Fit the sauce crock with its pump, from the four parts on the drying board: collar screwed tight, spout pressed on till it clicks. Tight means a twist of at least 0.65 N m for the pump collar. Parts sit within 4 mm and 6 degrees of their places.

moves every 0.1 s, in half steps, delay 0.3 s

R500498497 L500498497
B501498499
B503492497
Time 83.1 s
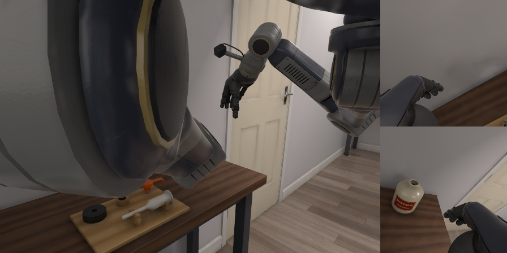C513 R531527434488599508484490598096t515488623i521606624m504606625r487607622l472604602e606524400 L434523391500598519571513431096t515512623i521394624m504394625r487393622l472396602e501531342

B507484494
B511476491
B514468488
B516461485
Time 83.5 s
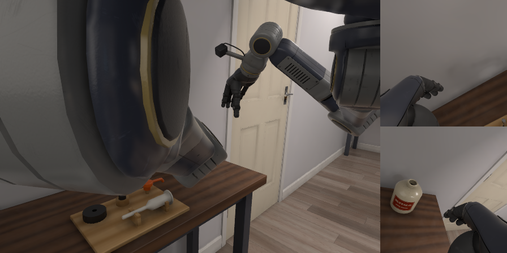C513 R533526435488599509485489598096t515488623i521606624m504606625r487607622l472604602e607524401 L436522393500598519570513430096t515512623i521394624m504394625r487393622l472396602e502530344

B518455483
L503498497 B520450481
B522445479
B524442477
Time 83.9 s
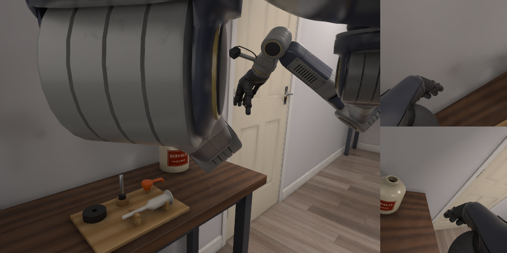C513 R547527451488599509489490599096t515488623i521606624m504606625r487607622l472604602e618524412 L448523412501598519567513427096t515512623i521394624m504394625r487393622l472396602e511530358

B525439477
B525438477
B525437476
B525438476
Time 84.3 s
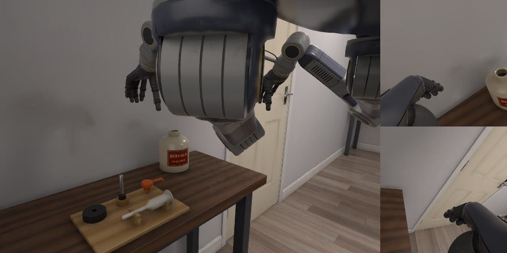C513 R571527472489599510496490599096t515488623i521606624m504606625r487607622l472604602e639524428 L470522440502598519562513423096t515512623i521394624m504394625r487393622l472396602e528530381

B525440477
B523444478
B522448480
B520452482
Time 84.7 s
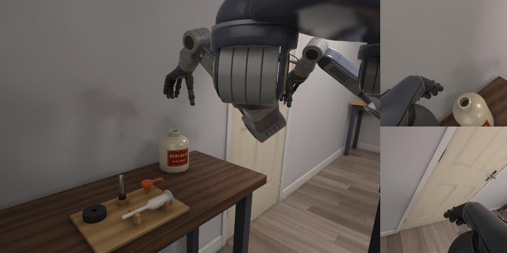C513 R600527495489599510503490599096t515488623i521606624m504606625r487607622l472604602e664524446 L497522470503598518557513419096t515512623i521394624m504394625r487393622l472396602e550530407

B518458484
B515464486
B512471489
B508479492
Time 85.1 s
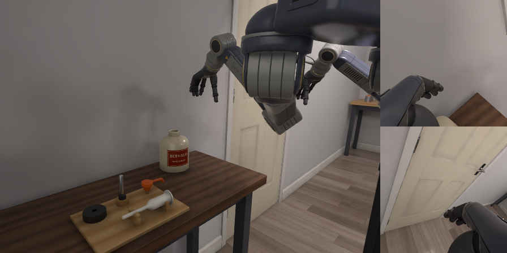C513 R624527512490599511509490599096t515488623i521606624m504606625r487607622l472604602e686524460 L520523494505598518552513415096t515512623i521394624m504394625r487393622l472396602e570530428

B505488495
B502495498
hold
hold
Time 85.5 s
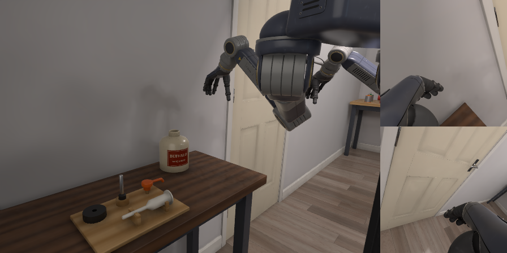C513 R638527520490599511512490599096t515488623i521606624m504606625r487607622l472604602e699524467 L533523505505598518549513414096t515512623i521394624m504394625r487393622l472396602e582530439

hold
hold
R502500499
Li499500500m500507500r500502500
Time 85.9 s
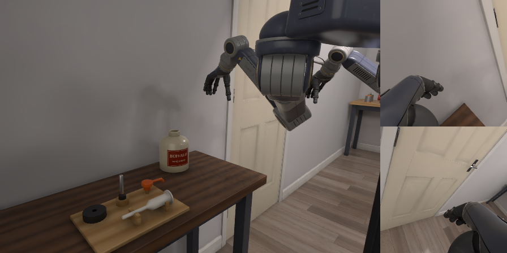C513 R637527520491599511512490599096t515488623i521606624m504606625r487607622l472604602e701524468 L533522505505598518549513414096t515512623i521394624m504394625r487393622l472396602e584530440

L496498495i497500500m500533494r500520501l501508504
Li495500500m501555473r501551487l503537506
Li495500500m502550457r502562457l507561486
Lm502527461r502541448l506553460
